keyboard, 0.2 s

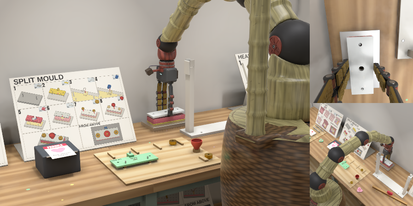R 40 532 1860, -2 100 -1, 47 0 -88, 57. Camera 604, 0 26 96, 100 1 0

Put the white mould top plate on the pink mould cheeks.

> r3 k1 q1 j1 x8
